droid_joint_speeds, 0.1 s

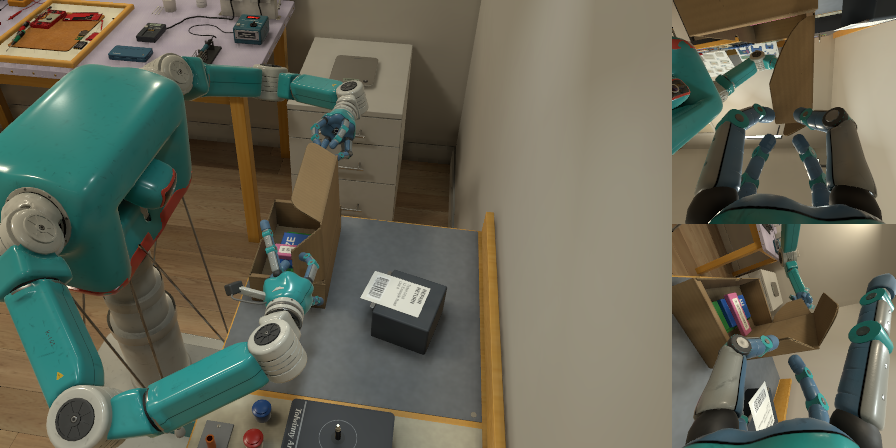R joints 49 53 -26 90 139 -73 -6, 476 -163 986, -16 97 -17, 85 22 48, 20, tips 0 -17 123, 94 0 111, 0 16 123, -91 0 113. L joints 40 58 -25 98 -31 63 53, 456 177 982, -7 -100 -2, 80 -4 -60, 32, tips 0 23 123, 22 0 123, 0 -22 123, -23 0 123. Torso joints 329. Base. Camera 696 -844 1735, -15 72 -68, 98 21 0

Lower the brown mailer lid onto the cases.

[0.40, -0.27, -0.09, -0.64, -0.04, -0.55, -0.39, 0.76, 0.000, -0.012, 0.000, 0.000, 0.000, 0.000, 0.000, 0.013, 0.001, 0.000, 0.000, 0.000, 0.41, -0.23, -0.17, -0.58, 0.00, 0.52, -0.07, 0.68, 0.000, 0.016, 0.000, 0.017, 0.000, 0.000, 0.000, -0.017, 0.000, -0.013, 0.000, 0.000, 0.000, 0.000, 0.000, 0.00]
